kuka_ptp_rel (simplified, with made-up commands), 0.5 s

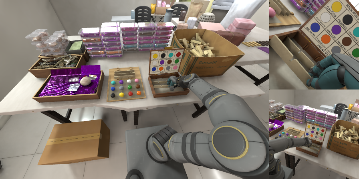R joints -23 -21 -54 132 15 23 -45, 398 -155 43, 13 1 -99, 99 -3 13, 0, tips 12 36 104, 20 45 105, 5 45 105. Torso joints 309. Base. Camera 14 148 525, 62 -9 -78, -14 -99 0

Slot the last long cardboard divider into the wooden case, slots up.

PTP_REL {A1 -3.38, A2 0.45, A3 -3.76, A4 1.16, A5 1.60, A6 -2.26, A7 -2.39}
SET_thumb({thumb_x -1.1, thumb_y -0.1, thumb_z 1.0})
